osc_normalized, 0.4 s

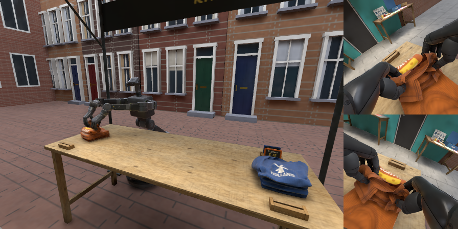R 644 -50 109, -4 27 -96, 100 8 -2, 7, tips 17 39 123, 22 61 126, 4 60 126, -13 53 122, -27 55 109. L 648 67 109, -7 -27 -96, -99 17 2, 6, tips 17 -39 123, 21 -60 126, 4 -60 125, -13 -58 120, -27 -56 109. Base. Camera 1349 1440 545, -79 -58 -22, -59 81 0

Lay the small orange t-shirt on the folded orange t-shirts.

[0.043, 0.000, -0.045, -0.003, 0.008, 0.000, 1.00, 0.000, 0.000, 0.000, 0.000, 0.000, 0.000, 0.000, 0.000, 0.000, 0.000, 0.000, 0.000, 0.000, 0.000, 0.000, 0.041, -0.002, -0.045, 0.008, 0.016, 0.000, 1.00, 0.000, 0.000, 0.000, 0.000, 0.000, 0.000, 0.000, 0.000, 0.000, 0.000, 0.000, 0.000, 0.000, 0.000, 0.000, 0.000, 0.000, 0.000]
